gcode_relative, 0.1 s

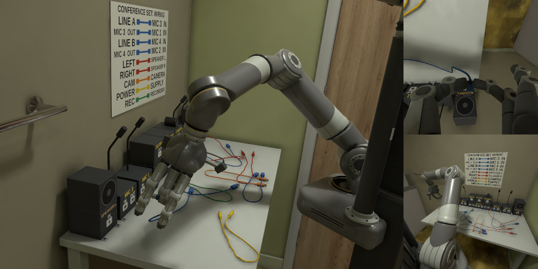R 206 641 157, 19 22 -96, -56 82 8, 8, tips 0 -18 158, 30 95 176, 0 13 161, -30 94 176. Camera -430 1059 574, 74 -60 -30, -61 -79 7

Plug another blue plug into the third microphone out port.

G91 G1 X11.1 Y-2.7 Z-15.1 A1.0 B-0.5 C0.5 S0.0
